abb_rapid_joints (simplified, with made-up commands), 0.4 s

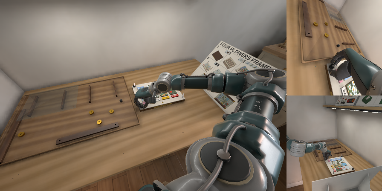R joints 66 88 -84 117 79 -37 3, 450 -305 40, 0 1 -100, 88 47 0, 19, tips 15 30 124, 24 64 125, 6 64 125, -10 40 61, -22 40 56. Torso joints 638. Base. Head -38 46. Camera 115 -55 560, 55 -42 -72, -61 -79 0
MoveAbsJ [66.0,88.0,-84.3,117.2,79.0,-37.1,3.2], v10, fine, tool0;
g_MoveTo 19.0;
Set_thumb [15.3,30.0,124.3];
Set_index [24.3,64.1,125.5];
Set_middle [6.3,64.0,125.4];
Set_ring [-9.8,40.0,61.5];
Set_little [-21.6,39.7,55.8];
Set_torso [638.0];
Set_base [0.0,0.0,0.0];
Set_head [-37.9,46.1];

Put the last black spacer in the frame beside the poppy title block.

MoveAbsJ [68.0,89.1,-81.6,118.5,81.9,-41.2,2.5], v80, fine, tool0;
g_MoveTo 19.8;
Set_thumb [15.4,29.9,124.3];
Set_ring [-10.1,40.5,65.0];
Set_little [-21.6,39.7,57.8];
